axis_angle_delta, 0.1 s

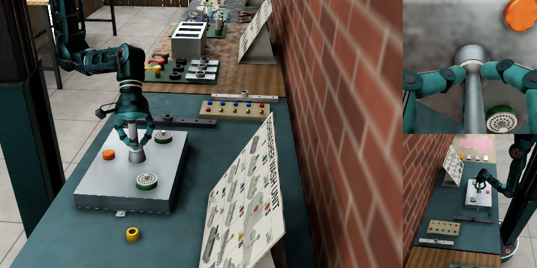R 247 -230 906, 0 0 -100, 3 100 0, 24, tips 0 -15 151, 20 11 151, -20 12 151. Base. Camera 335 -1260 1504, 9 87 -49, 99 -10 0

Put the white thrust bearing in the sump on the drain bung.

position: 0.0 0.0 0.0; rotation: -0.81 -0.51 -0.29 0.1; gripper: 0.9; thumb: 0.0 0.8 -0.4; index: -1.1 -0.6 -0.6; middle: 1.2 -0.7 -0.6
base: 0.0 0.0 0.0
